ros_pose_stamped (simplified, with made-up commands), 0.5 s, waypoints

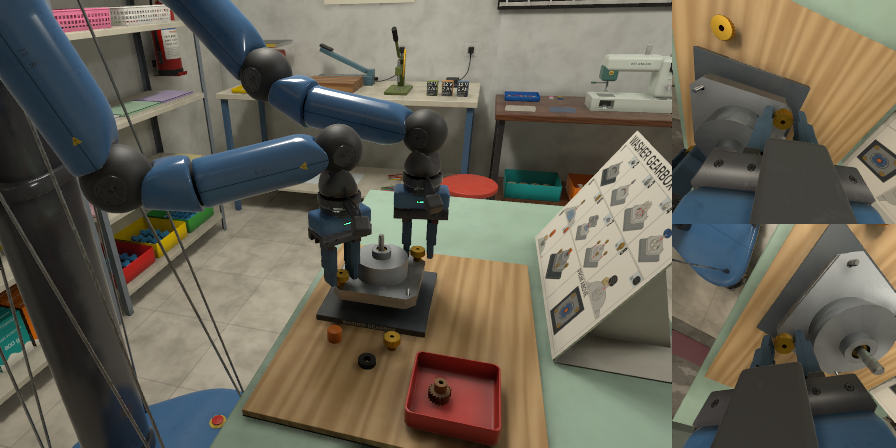R 483 -70 931, 0 0 -100, 78 62 0, 32. L 618 25 932, 0 0 -100, 100 -1 0, 32. Base. Camera 577 -752 1367, -13 89 -44, 99 13 -3
right_pose: {position: {x: 0.4834, y: -0.0701, z: 0.9310}, orientation: {x: -0.434, y: -0.901, z: 0.002, w: 0.001}}
right_gripper: {position: 0.0319}
left_pose: {position: {x: 0.6177, y: 0.0254, z: 0.9317}, orientation: {x: 0.711, y: 0.703, z: -0.002, w: 0.001}}
left_gripper: {position: 0.0322}
base: {forward: 0.0000, left: 0.0000, turn_left: 0.000}

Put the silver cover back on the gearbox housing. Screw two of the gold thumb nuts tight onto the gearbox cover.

right_pose: {position: {x: 0.4835, y: -0.0701, z: 0.9318}, orientation: {x: -0.474, y: -0.881, z: 0.001, w: -0.001}}
right_gripper: {position: 0.0000}
left_pose: {position: {x: 0.6175, y: 0.0252, z: 0.9318}, orientation: {x: 0.744, y: 0.668, z: 0.000, w: 0.001}}
left_gripper: {position: 0.0002}
base: {forward: 0.0000, left: -0.0001, turn_left: 0.000}
